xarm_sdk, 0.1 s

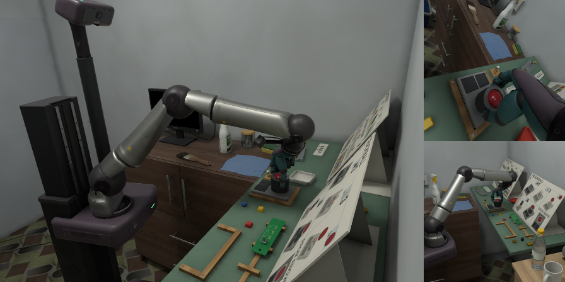R 598 153 58, 0 0 -100, -34 94 0, 50, tips 16 13 124, 24 77 125, 6 78 125, -10 43 56, -22 41 51. Base. Camera 630 -694 501, -27 90 -34, 96 27 -6
arm.set_servo_cartesian([597.8, 152.9, 57.6, -180.0, 0.2, -159.9])
arm.set_gripper_position(443)
arm.move_thumb(16.4, 12.7, 124.3)
arm.move_index(24.4, 76.9, 125.3)
arm.move_middle(6.5, 78.5, 125.4)
arm.move_ring(-10.0, 42.9, 56.0)
arm.move_little(-21.8, 41.4, 51.1)
base.move(0.0, 0.0, 0.0)

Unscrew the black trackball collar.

arm.set_servo_cartesian([600.0, 152.7, 57.7, -179.9, 0.1, -159.2])
arm.set_gripper_position(308)
arm.move_thumb(13.5, 39.7, 119.3)
arm.move_index(22.9, 65.1, 123.3)
arm.move_middle(6.0, 65.5, 122.3)
arm.move_ring(-10.3, 42.4, 56.2)
arm.move_little(-21.4, 41.3, 51.4)
base.move(0.1, 0.1, 0.0)
